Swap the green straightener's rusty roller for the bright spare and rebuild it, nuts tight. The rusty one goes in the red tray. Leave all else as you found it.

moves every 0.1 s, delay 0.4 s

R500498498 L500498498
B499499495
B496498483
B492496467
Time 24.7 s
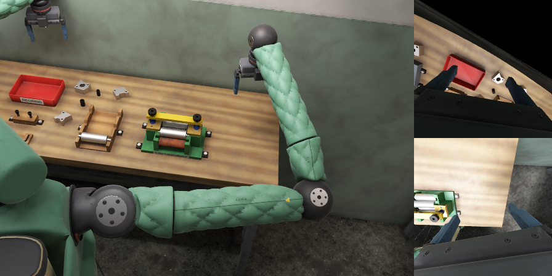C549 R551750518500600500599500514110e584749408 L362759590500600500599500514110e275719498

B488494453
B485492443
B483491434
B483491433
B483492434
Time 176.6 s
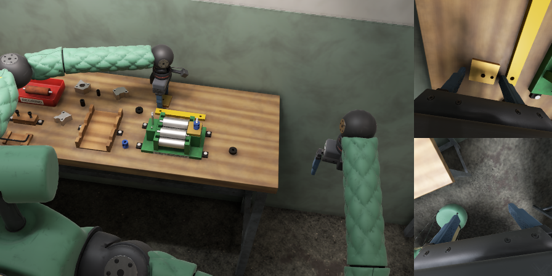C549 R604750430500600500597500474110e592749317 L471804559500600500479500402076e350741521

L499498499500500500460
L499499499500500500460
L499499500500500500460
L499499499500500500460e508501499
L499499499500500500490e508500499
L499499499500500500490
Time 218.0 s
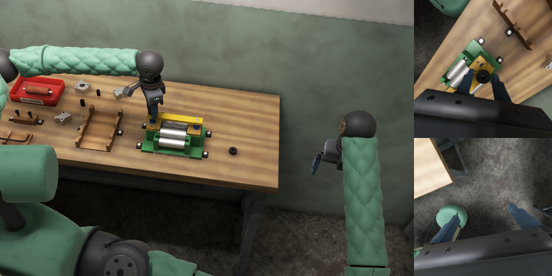C549 R604750430500600500597500474110e592748317 L466772510500600500453500588040e341735521

L498499499500447500500
L498498499500447500500
L499498499500446500500e505493499
L499499500500446500500
L499498500500445500500
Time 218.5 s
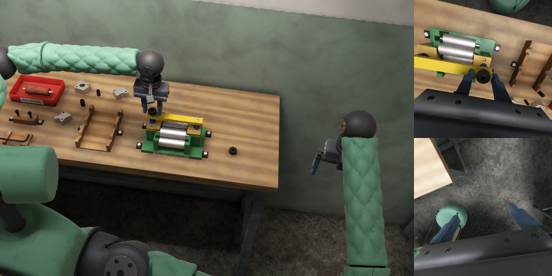C549 R604750430500600500597500474110e592749317 L466772510500600500400500508040e340731520

L498498499500446500500e505493499
L498498499500445500500
L499498499500446500500
L499499499500445500500e504494499
L499499500500447500500
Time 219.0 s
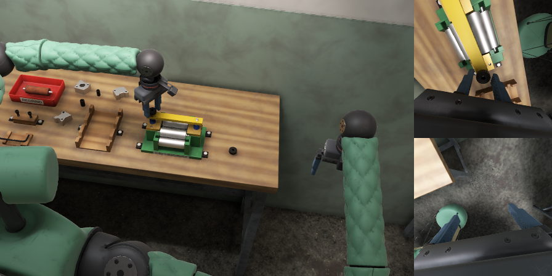C549 R604750430500600500597500474110e592749317 L466772510500600500441500419040e340728520

L498499500500445500500e504490498
L498499499500445500500
L499497499500445500500
L499498499500446500500e506490498
L499498499500447500500
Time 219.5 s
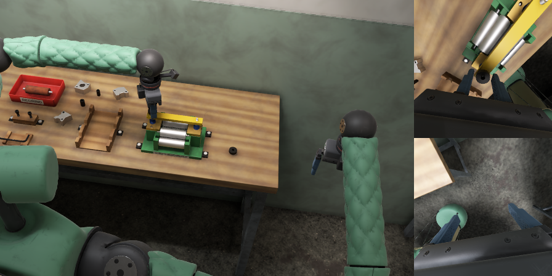C549 R604750430500600500597500474110e592749317 L466772510500600500537500407040e339722519

L499498499500446500500
L498499499500445500500e505490497
L499498500500445500500
L499499500500445500500e505488497
L499498499500444500500
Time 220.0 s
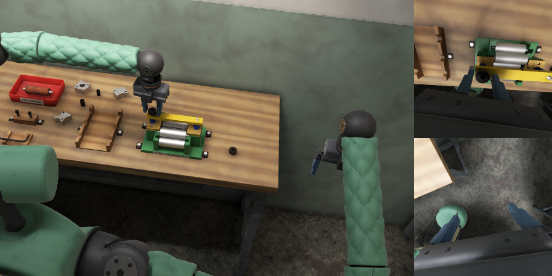C549 R604750430500600500597500474110e592748317 L466772510500600500598500482040e339716518

L498498499501454499477
L498499499501476499500
L499499500500493500500
L499499499
hold
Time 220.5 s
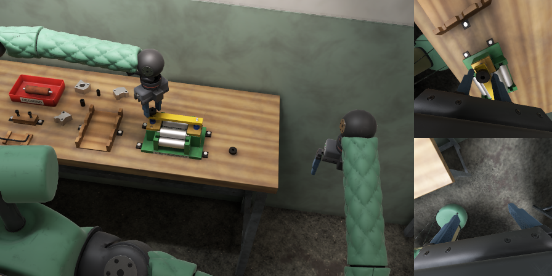C549 R604750430500600500597500474110e592748317 L466772510500600500567500574040e339708516

hold
L499499499500524500500e506507502
L499499499500547500500
L499499499500555500500e505519505
L499499499500556500500
L499499499500555500500e506516504
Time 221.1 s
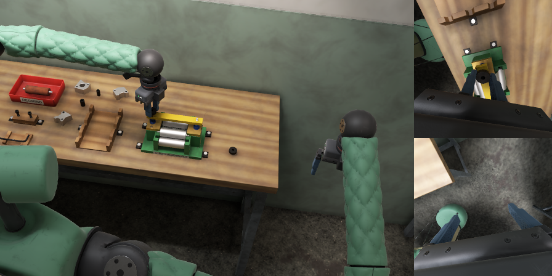C549 R604750430500600500597500474110e592748317 L466772510500600500560500580029e339707515

L499499499500555500500
L499499499500555500500e506514503
L499499499500555500500
L499499499500555500500
L499499499500553500500e506515503
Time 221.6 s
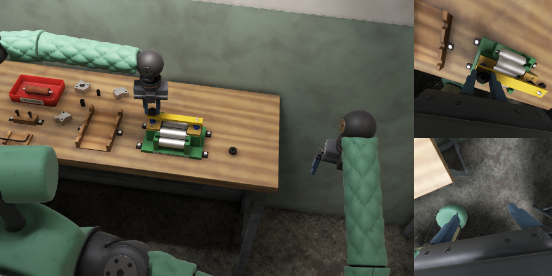C549 R604750430500600500597500474110e592749317 L466772510500600500600500491029e339714517

L499499499500554500500
L499499499500555500500e506512502
L499499499500555500500
L499499499500554500500
L499499499500554500500e506512502
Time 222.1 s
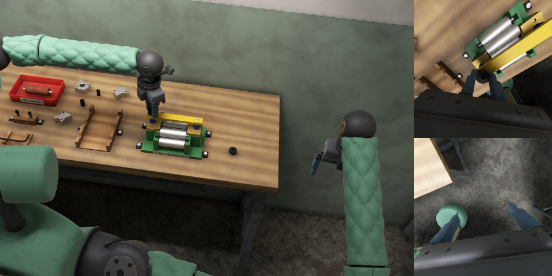C549 R604750430500600500597500474110e592749317 L466772510500600500545500411029e339721519

L499499499500554500500
L499499499500554500500e507509501
L499499499500555500500
L499499499500555500500
L499499499500553500500e506510501
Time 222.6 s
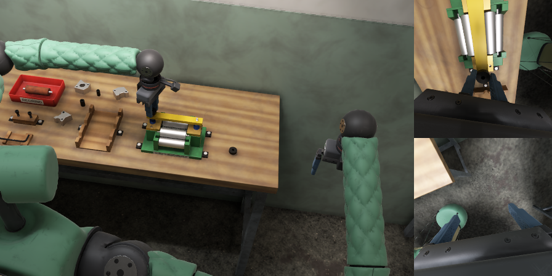C549 R604750430500600500597500474110e592749317 L466772510500600500447500415029e340726520

L499499499500554500500
L499499499500555500500
L499499499500555500500e505510501
L499499499500554500500
L499499499500554500500e505509501
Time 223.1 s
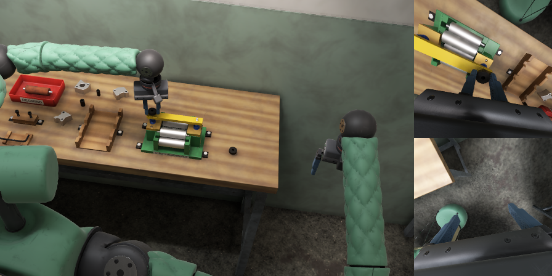C549 R604750430500600500597500474110e592749317 L466772510500600500400500500029e340731520

L499499499500554500511
L499499499500538500500
L499499499500516500500
hold
hold
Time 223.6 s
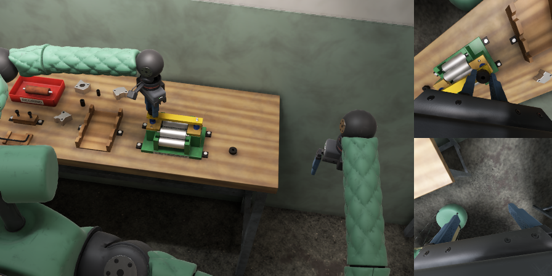C549 R604750430500600500597500474110e592748317 L466772510500600500448500585029e341735521

L498498499500484500500e505496499
L498498499500462500500
L499498500500449500500
L499498500500446499500e503496500
L499499499500446500500
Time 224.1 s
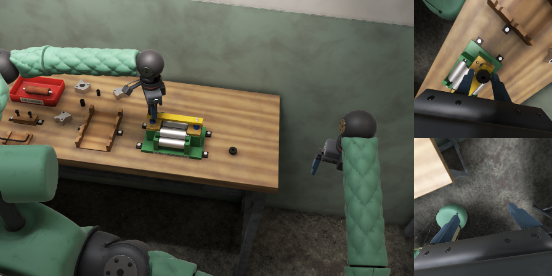C549 R604750430500600500597500474110e592748317 L466772510500600500467500594040e341736521

L498498499500445500500e505493499
L499499499500446500500
L499498500500445500500
L499498500500446500500e505493499
L498499499500446500500
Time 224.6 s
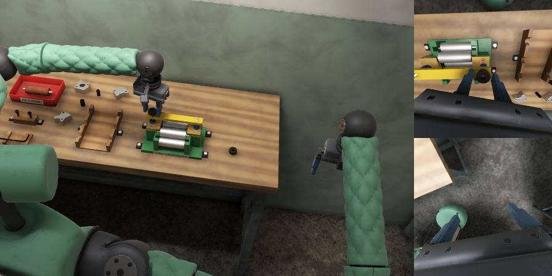C549 R604750430500600500597500474110e592748317 L466772510500600500404500528040e340733520

L498498499500445500500
L498499499500446500500e504493499
L499499500500446500500
L499498499500446500500
L499499499500446500500e505494499
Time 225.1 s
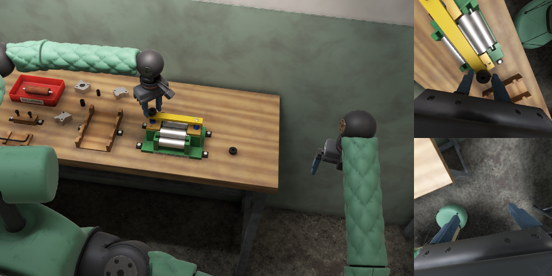C549 R604750430500600500597500474110e592749317 L466772510500600500425500433040e340728520

L499498499500445500500
L498498500500446500500e505490498
L498499500500446500500
L499498499500445500500
L499499499500446500500e505491498
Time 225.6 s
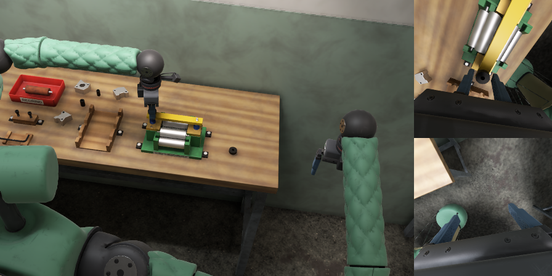C549 R604750430500600500597500474110e592749317 L466772510500600500518500402040e340724519

L499498500500446500500
L498497499500445499500
L498499499500446500500e504491498
L499498499500446500500
L499498499500446500500e505488497
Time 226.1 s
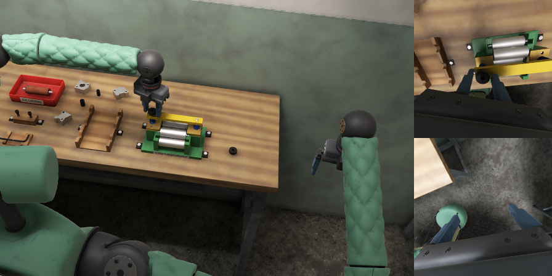C549 R604750430500600500597500474110e592749317 L466772510500600500593500463040e339718518

L498499499500445500500
L499498500500455500477
L499499499500476500500
hold
hold
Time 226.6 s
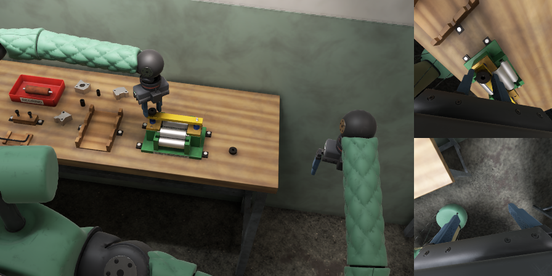C549 R604750430500600500597500474110e592749317 L466772510500600500580500560040e339711516

hold
hold
L499498499501523499500e506505501
L499498499501547499500
L499498499500556499500
L499499499500556499500e506516504
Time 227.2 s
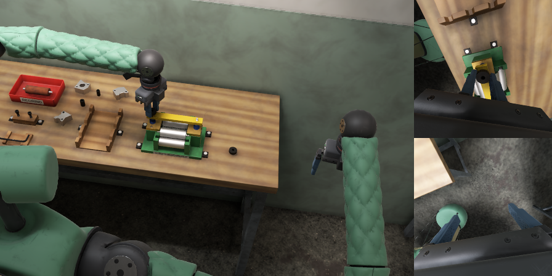C549 R604750430500600500597500474110e592749317 L466772510500600499557501582029e339708516

L499499499500555499500
L499499499500555500500
L499499499500554500500e505517504
L499499499500553499500
L499499499500555499500e505515503
